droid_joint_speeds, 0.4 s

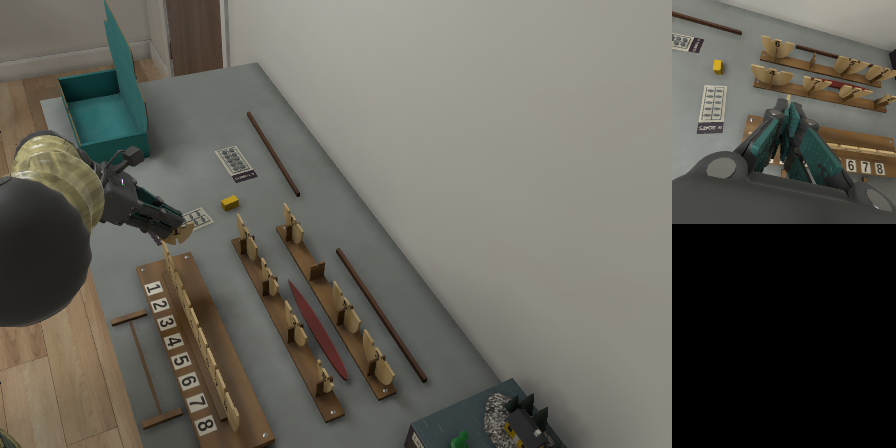R joints 128 44 46 136 54 72 115, 655 -195 174, 65 -18 -74, -27 -96 -1, 3. Torso joints 584. Camera 374 -966 948, 47 55 -69, 80 -59 8

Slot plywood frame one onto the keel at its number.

[-0.03, 0.03, -0.03, 0.10, -0.16, -0.07, -0.05, 1.00, 0.000]
